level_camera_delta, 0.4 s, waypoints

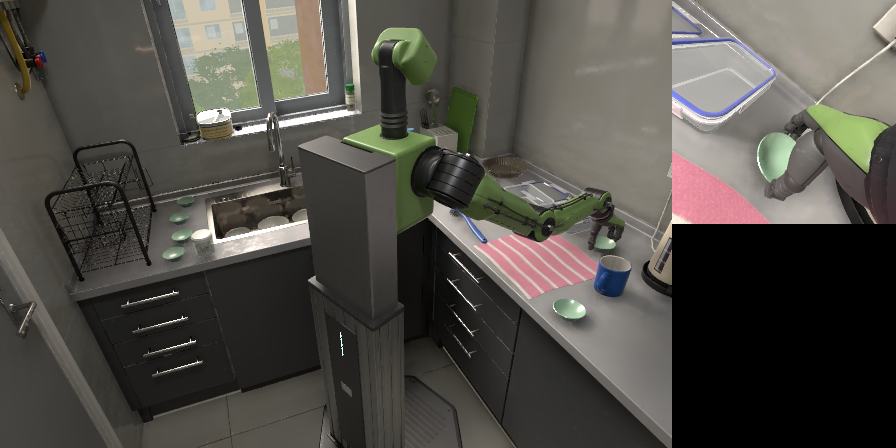R 813 864 1215, 0 100 0, 93 0 38, 74, tips 15 2 125, 24 92 126, 6 91 126, -10 40 66. Base. Camera 1710, -4 51 86, 100 8 0

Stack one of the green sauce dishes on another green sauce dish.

R500500500500500500483t501524499i499486500m500488499r500500495 B500500500
